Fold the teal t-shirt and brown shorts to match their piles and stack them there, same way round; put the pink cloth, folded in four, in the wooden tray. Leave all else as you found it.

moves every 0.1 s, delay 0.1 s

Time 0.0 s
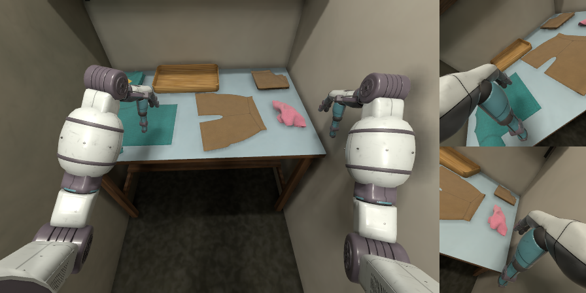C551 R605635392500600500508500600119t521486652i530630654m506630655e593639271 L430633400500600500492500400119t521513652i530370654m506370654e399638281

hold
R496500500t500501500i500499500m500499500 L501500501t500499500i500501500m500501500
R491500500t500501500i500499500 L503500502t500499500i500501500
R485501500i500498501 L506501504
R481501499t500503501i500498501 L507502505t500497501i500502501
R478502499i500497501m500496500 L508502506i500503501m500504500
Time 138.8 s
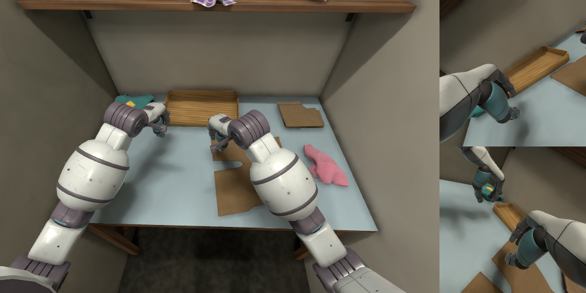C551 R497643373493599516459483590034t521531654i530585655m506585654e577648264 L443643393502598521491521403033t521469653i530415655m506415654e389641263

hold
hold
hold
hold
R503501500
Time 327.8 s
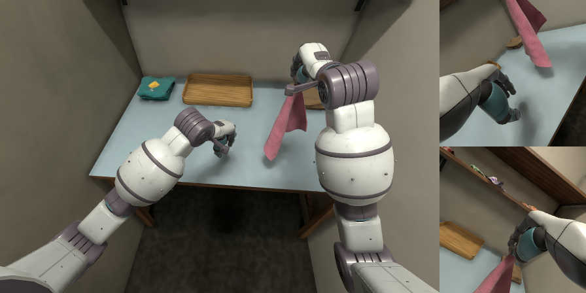C551 R560586390504582557506443582000t522555650i530568652m506569653e588642270 L504648371504600506447507416042t521473653i530412655m506411654e405641280

hold
hold
hold
hold
hold
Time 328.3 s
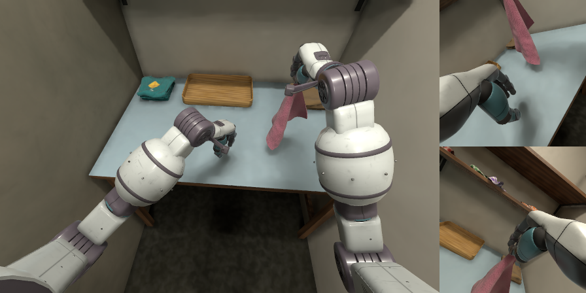C551 R560586390504582557506443582000t522555650i530568652m506569653e588642269 L504648370504600506447507416042t521473653i530412655m506411654e405641280

R499500499500498500500 L496499502500501500500i500499500
R497500499499497500500 L491498505500503499500t500501500i500498500m500499500
R496500498499496500500 L487497508499504498500
R495500498499495500500 L485498509499505498500
R495500497498494499500 L483497510499506498500t501502500i500499500m500499500
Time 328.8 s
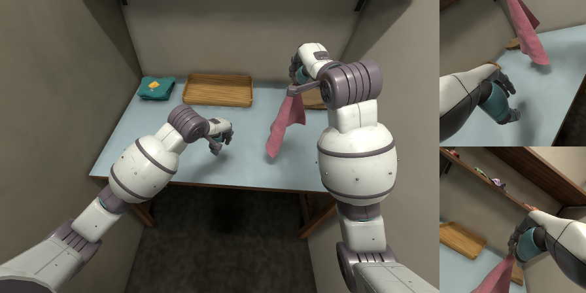C551 R558586389501583556501444583000t522555650i530568652m506569653e591641269 L499647373506600505443508419043t521474653i530410655m506410655e401639281

R494500497498493499500 L482496510499506498500
R494500497498493500500i499492497 L481495511498507498500i500499500m500498500
R494500497498492500500 L480496511498507498500t500501500m500499500
R493499497498491500500 L479495513498508497500t500502500i500498500m500498500
R492500496498491500500 L479495513498508497500t500501500i500499500m500499500
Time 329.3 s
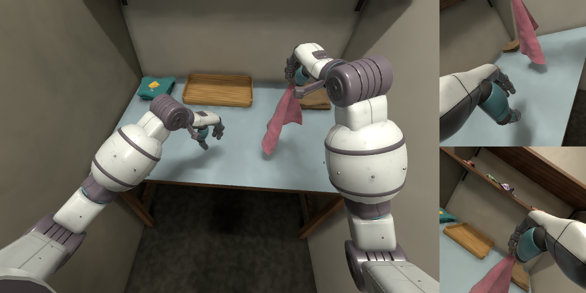C551 R555586388495584553490446584000t522555650i530568652m506569653e594640270 L490645378509600502434508426046t522475653i530409655m506408655e393634283

R492500496498491500500 L480494513498509497500t500502500i500498500m500498500
R492500496498491500500 L482495513499509497500i500499500m500499500
R492500496497490499500 L484493514499509497500t500503500i500497500m500498500
R491500496497489499500 L485493513498509497500t500501500i500499500m500499500
R491500496497489500500 L488493513497510497500t500503500i500497500m500497500
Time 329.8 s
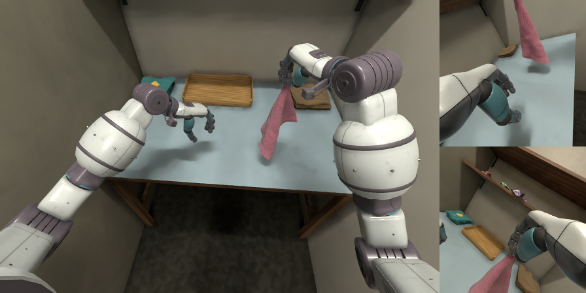C551 R549586385487587548473450583000t522555650i530568653m506568653e601636271 L480642386515599497422510439052t521478653i530406655m506406655e386626288

R490501496497489500500 L491494512497511497500t500501500i500499500m500499500
R490500496497489500500 L493493512497511497500t500503500i500497500m500497500
R490499496497488500500 L493493512496511498500t500501500i500499500m500499500
R489500495497488500500 L494492512496511498500t500503500i500497500m500497500
R489501496497488499500 L495492511496511498500t500501500i500499500m500499500
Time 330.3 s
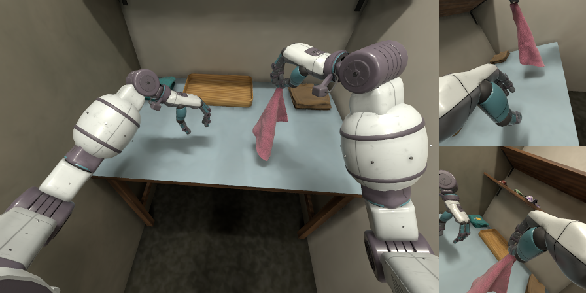C551 R543586382478589540456455578000t522555650i530568653m506568653e605632274 L476638392518598487411511456057t521480653i530403655m506403655e388620297

R488500496498488499500 L495493510496510498500t500503500i500497500m500498500
R488499496498488499500 L496493510496510498500t500501500i500499500
R488500495498488498500 L497493510496510498500t500503500i500497500m500498500
R489500496498488498500 L497493509497510498500t500501500i500499500m500499500
R489500496498488498500 L497493509497509499500t500503500i500498500m500498500
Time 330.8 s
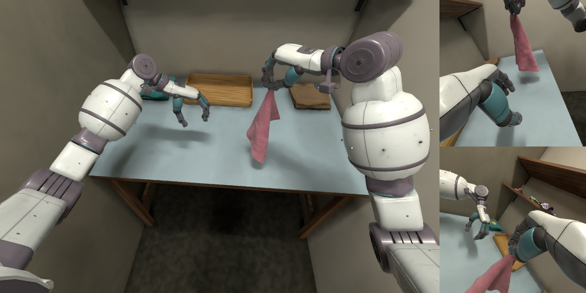C551 R537586380474591531438459567000t522555650i530568653m506568653e608627278 L474634397519596477405512473063t521483653i530400655m506400655e394615307

R488501495498488498500e497495510 L498494508497508499500t500501500
R487500496498489498500 L499493507497508499500t500503500i500498500m500498500
R487501496498489498500 L499495506497508499500t500501500i500499500
R488500496499489498500 L499495505498507499500t500502500i500498500m500498500
R489500496498489498500 L500495504498506499500
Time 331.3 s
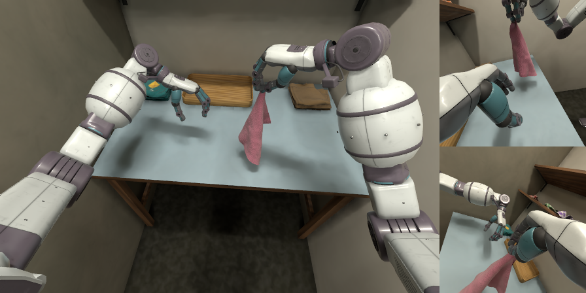C551 R530587377472593523424464554000t522555650i530568653m506568653e607624284 L474631400517594470402513486067t521485653i530398655m506398655e400609315

R489500496498489498500 L500495504498505499500t501502500
R489500496498489498500 L500497504499504500500
R489501496498490498500 L500499502
R488500497499490498500
R489500497499491498500
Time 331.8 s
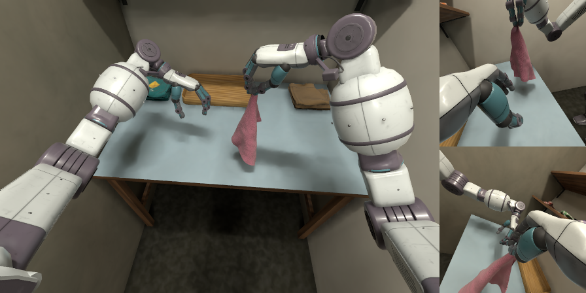C551 R524587375472595515413468539000t522554650i530568653m506568653e605620290 L473630401516593467401514492069t522487653i530397655m506397655e402607319

R490500497499491499500
R491501497498491499500
R491500497498492498500
R492500498499493498500
R492500498499494499500
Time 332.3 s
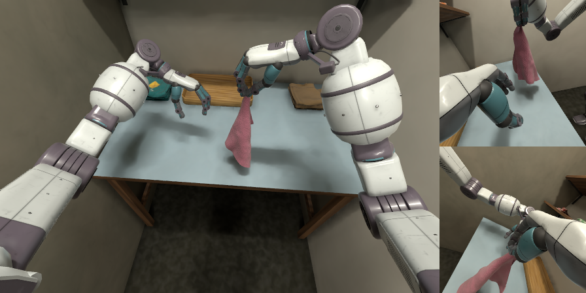C551 R519587373473596509408472526000t522554650i530568653m506568652e602617295 L473630401516593468401514492069t522487653i530397655m506397655e402607319

R493500498499494499500
R493500498499494499500
R494501498499495499500
R495501498499496499500
hold
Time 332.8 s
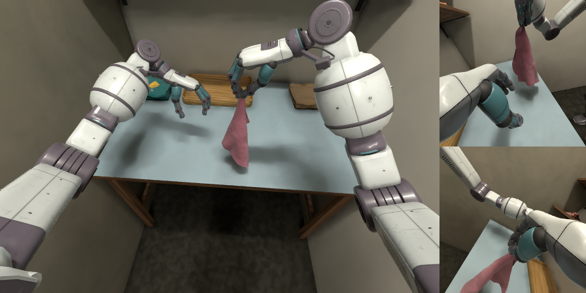C551 R516588372474597505405474518000t522554650i530568652m506568652e600616298 L473630401516593468401514492070t522487653i530397655m506397655e402607319

hold
hold
hold
hold
hold
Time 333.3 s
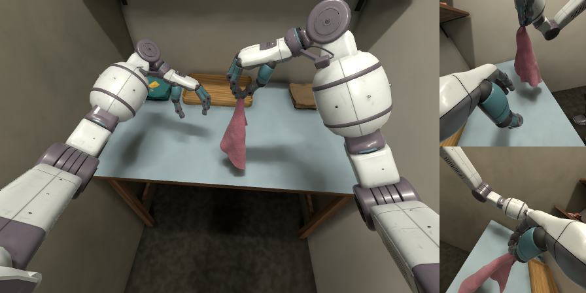C551 R515588372474597504405474517000t522554650i530568652m506568652e600615298 L473629401516593468401514492070t522487653i530397655m506397655e402607319

hold
hold
hold
hold
hold
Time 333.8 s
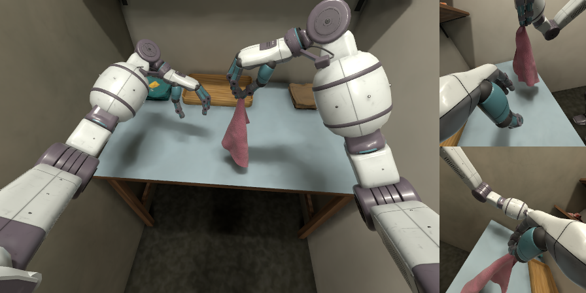C551 R515588372474597504405474517000t522554650i530568652m506568652e600615298 L473630401516593468401514492070t522487653i530397655m506397655e402607319

hold
hold
hold
hold
hold
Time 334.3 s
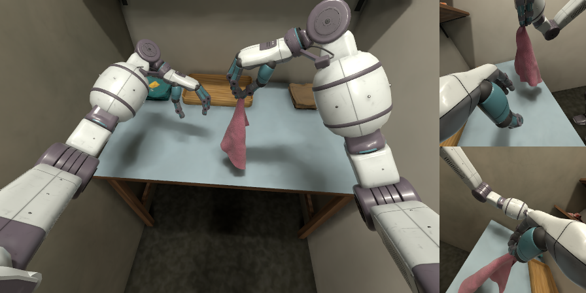C551 R515588372474597504405474517000t522554650i530568652m506568652e600615298 L473630401516593468401514492070t522487653i530397655m506397655e402607319

hold
hold
hold
hold
hold
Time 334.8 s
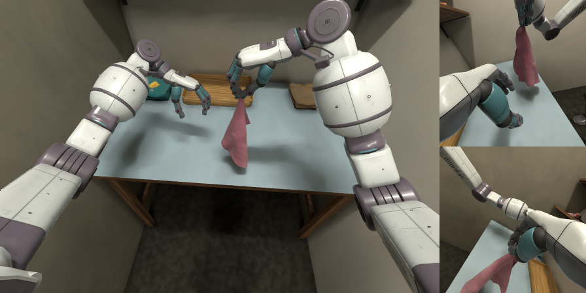C551 R515588372474597504405474517000t522554650i530568652m506568652e600615298 L473630401516593468401514492070t522487653i530397655m506397655e402607319

hold
hold
hold
hold
hold
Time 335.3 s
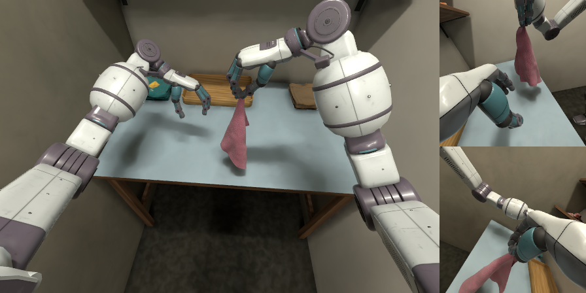C551 R515588372474597504405474517000t522554650i530568652m506568652e600615298 L473630401516593468401514492070t522487653i530397655m506397655e402607319

hold
hold
hold
hold
hold
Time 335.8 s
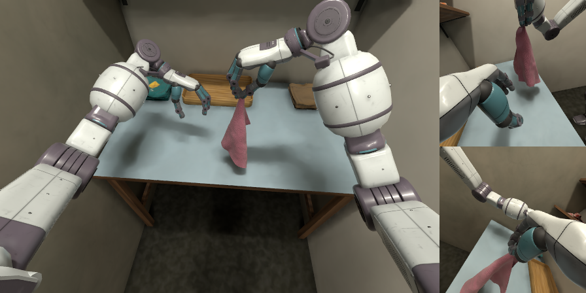C551 R515588372474597504405474517000t522554650i530568652m506568652e600615298 L473630401516593468401514492070t522487653i530397655m506397655e402607319

hold
hold
hold
hold
hold
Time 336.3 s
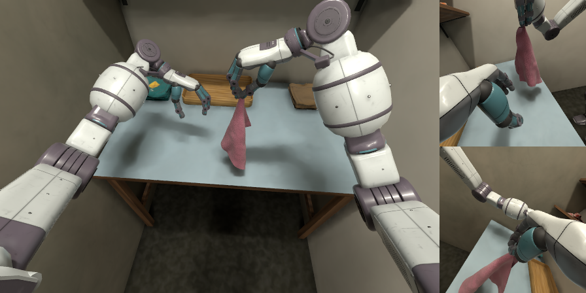C551 R515588372474597504405474517000t522554650i530568652m506568652e600615298 L473630401516593468401514492070t522487653i530397655m506397655e402607319

hold
hold
hold
hold
hold
hold
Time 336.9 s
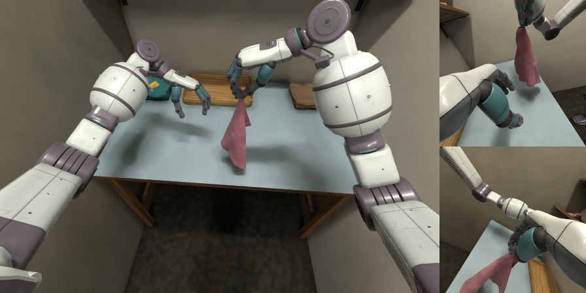C551 R515588372474597504405474517000t522554650i530568652m506568652e600615298 L473630401516593468401514492070t522487653i530397655m506397655e402607319

hold
hold
hold
hold
hold
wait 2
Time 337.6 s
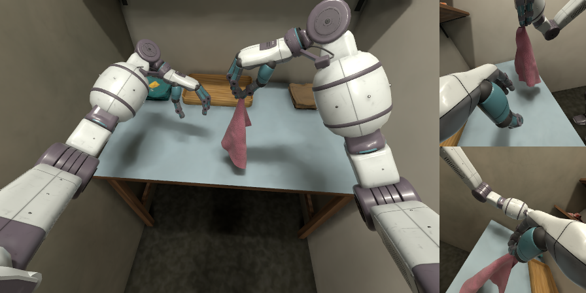C551 R515588372474597504405474517000t522554650i530568652m506568652e600615298 L473630401516593468401514492070t522487653i530397655m506397655e402607319

hold
hold
hold
hold
hold
L504500503499501500500t500499500
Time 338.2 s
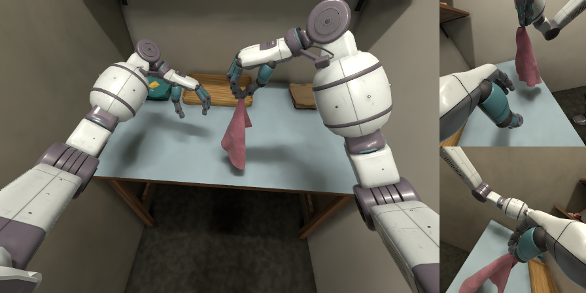C551 R515588372474597504405474517000t522554650i530568652m506568652e600615298 L473630401516593468401514492070t522487653i530397655m506397655e402607319

L509501506497502500500t500498500i500502500m500501500
L514503509497502500500t500496500
L517504510497503501500t500499500i500501500m500502500
L519504510496503501500t500498500i500502500
L521503510496504501500t500492499i500506499m500504499
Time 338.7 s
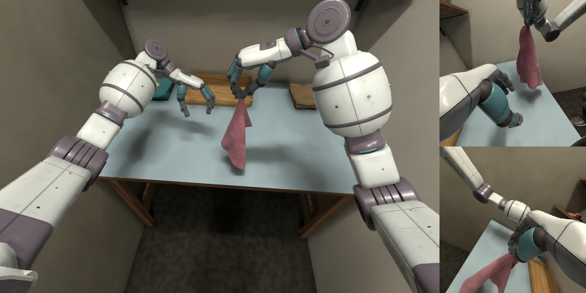C551 R515588372474597504405474517000t522554650i530568652m506568652e600615298 L479631404514592463401513494066t522485653i530399655m506398655e409604323

L522506509495504501500t500498500i500503500m500503500
L524506508495504501500t500496500i500503500
L525506506495504502500t500490499i500507500m500505500
L526506504495505502500t500498500i500503500m500503500
L526507501496505501500t500498500i500502500
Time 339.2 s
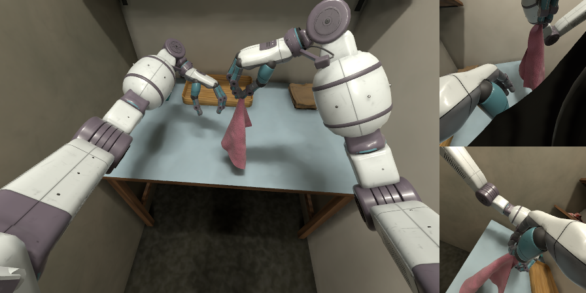C551 R515588372475597504405474517000t522554650i530568652m506568652e600615298 L492634408509587452401511501051t522476653i530406654m506404654e430595334

L526507498497504501500t499503500m500502500e524487510
L525507496497503501500e518487508
L523506496497503501500t499500500i500501500e517488507
L522507494498503501500t500499500e518493505
L521507493498503501500t501494500i500504500m500501500e517498502
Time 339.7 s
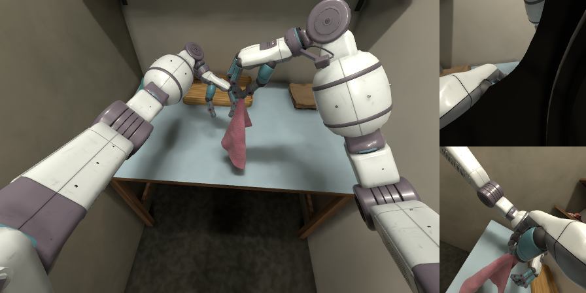C551 R515588372474597504405474517000t522554650i530568652m506568652e600615298 L505637406504584446401510508050t521477653i530407654m506406654e441589338

L519504493498503500500t501500500i499500500m501500500
L517505493498502501500t500495500i500504500m500502500
L513505493498502501500t500501500i500500501m500501500
L511503494t500498500i500502500
Lt500502500i500499500m500501500
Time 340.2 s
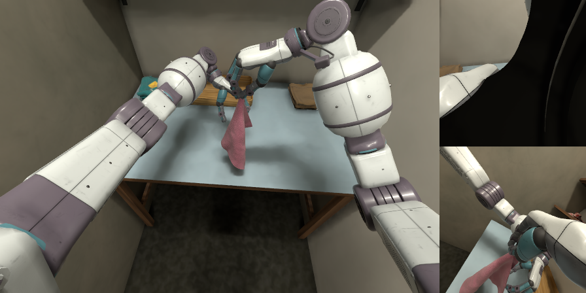C551 R515588372474597504405474517000t522554650i530568652m506568652e600615298 L514640402500582442401509512045t522474653i530410655m506408654e448589338

hold
hold
L500500500
hold
hold
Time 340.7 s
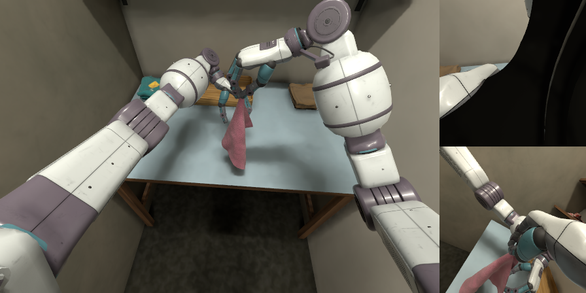C551 R515588372474597504405474517000t522554650i530568652m506568652e600615298 L515640402500582442401509512046t521475653i530409655m506409654e449589338

hold
hold
hold
hold
hold
hold
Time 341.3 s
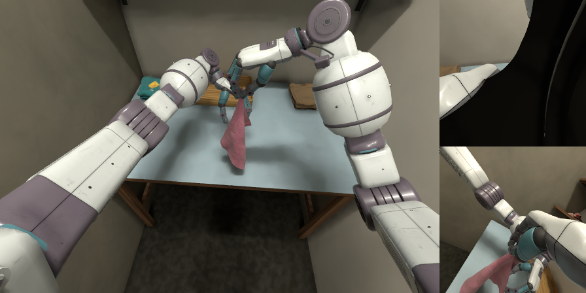C551 R515588372474597504405474517000t522554650i530568652m506568652e600615298 L515640402500582442401509512046t521475653i530409655m506409654e448589338

hold
hold
hold
hold
hold
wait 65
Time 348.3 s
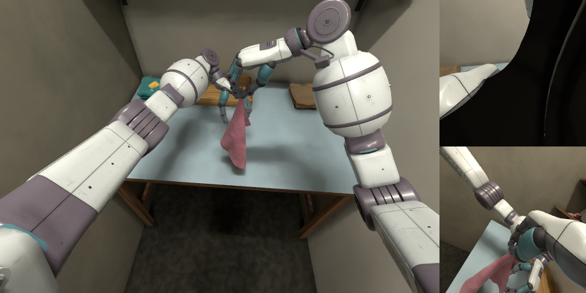C551 R515588372474597504405474517000t522554650i530568652m506568652e600615298 L514640402500582442401509512046t521475653i530409655m506409654e448589338

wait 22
L500502498
L499504495501500500500t500499500i500501500m500501500
L498506493502500500500t500497500i500503500
L497506492503500499500t500499500i500502500
L498506491503500499500t500498500i500502500
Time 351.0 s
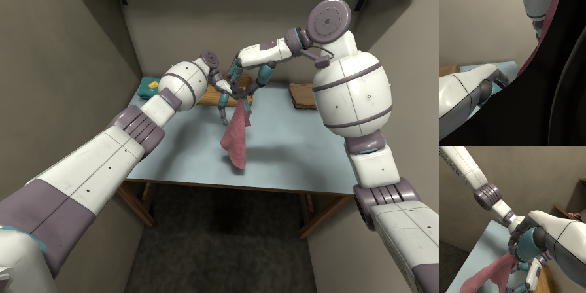C551 R515588372474597504405474517000t522554650i530568652m506568652e600615298 L514642399500583445401509512043t522474653i530411655m506409654e444594335

L498507489503499500500t500494499i500505499m500503499
L498506488503499500500t500501500i500501500m500499500
L497505487503500499500t500496500i500503500m500501500
L497503487502500499500t500502501i500498501
L498502486502500499500t500499500i500501500m500500501
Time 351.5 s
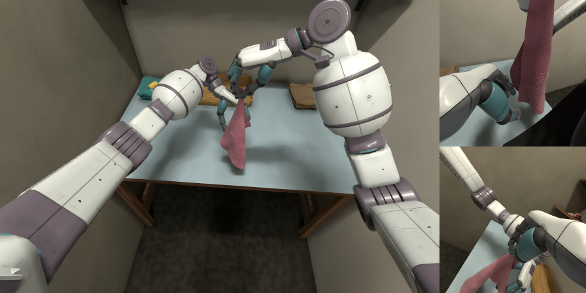C551 R515588372474597504405474517000t522554650i530568652m506568652e600615298 L513645394501586450401508513039t522471653i530414655m506410654e436601331

L499501486t500501500i500498500m500502500
L499502487501500499500
L498501488i500499500m500502500
L499501489
L500500491501500500500e490503496
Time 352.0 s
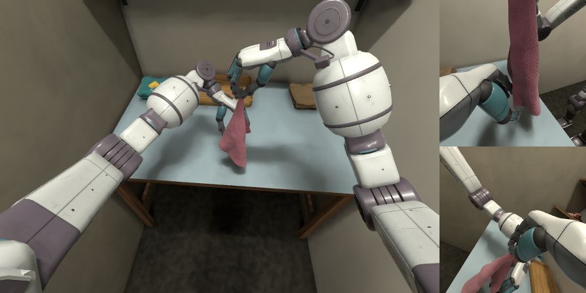C551 R515588372474597504405474517000t522554650i530568652m506568652e600615298 L512646386502588452401509513039t522472653i530412655m506412655e428608325

L499500493
hold
L500501499
hold
hold
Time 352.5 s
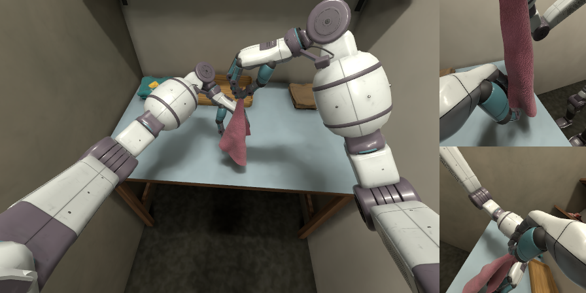C551 R515588372474597504405474517000t522554650i530568652m506568652e600615298 L512646385502588453401509513039t522472653i530413655m506412655e425609325

hold
hold
hold
hold
hold
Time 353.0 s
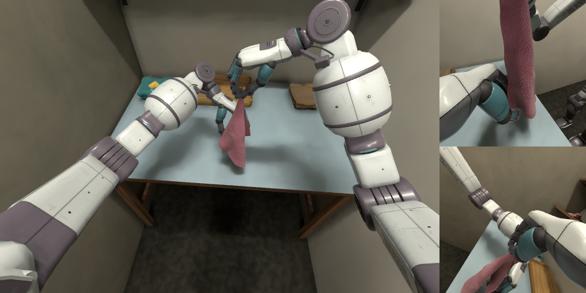C551 R515588372474597504405474517000t522554650i530568652m506568652e600615298 L512646385502588453401509513039t522472653i530413655m506412655e425609325

hold
hold
hold
hold
hold
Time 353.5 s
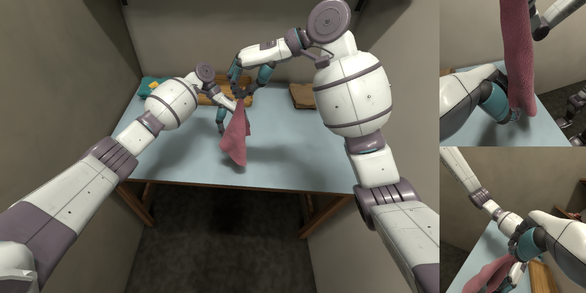C551 R515588372474597504405474517000t522554650i530568652m506568652e600615298 L512646385502588453401509513039t522472653i530413655m506412655e425609325

hold
hold
hold
hold
hold
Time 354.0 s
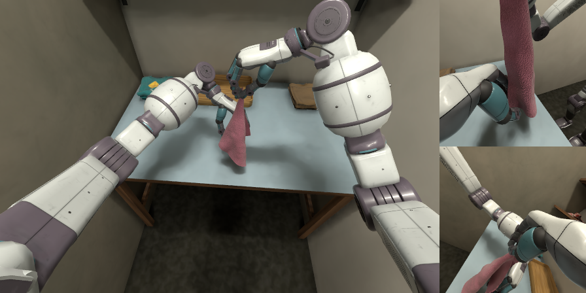C551 R515588372474597504405474517000t522554650i530568652m506568652e600615298 L512646385502588453401509513039t522472653i530413655m506412655e425609325

hold
hold
hold
hold
hold
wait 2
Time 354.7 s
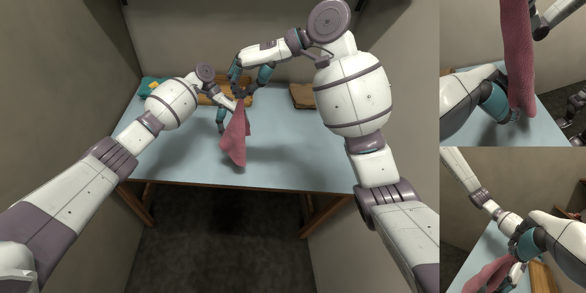C551 R515588372474597504405474517000t522554650i530568652m506568652e600615298 L512646385502588453401509513039t522472653i530413655m506412655e425609325

hold
hold
hold
hold
hold
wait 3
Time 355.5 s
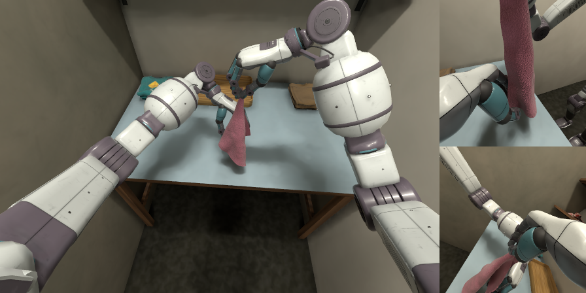C551 R515588372474597504405474517000t522554650i530568652m506568652e600615298 L512646385502588453401509513039t522472653i530413655m506412655e425609325

hold
hold
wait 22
L499499499
L498498498t500496500i500503500m500502500
L496497498t500499500i500502500
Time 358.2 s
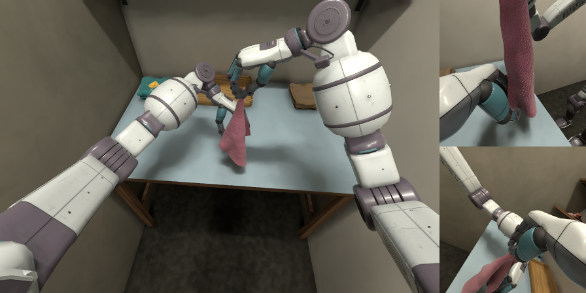C551 R515588372474597504405474517000t522554650i530568652m506568652e600615298 L511646384502588453401509513039t522472653i530413655m506412655e425609325

L496497498t500497500i500505500m500505500
L496497498t499500500i500501500m500501500
L497498499t500494499i500505499m500502499
L498498500t500499500i500501500m500502500
Lt500498500i500502500m500501500
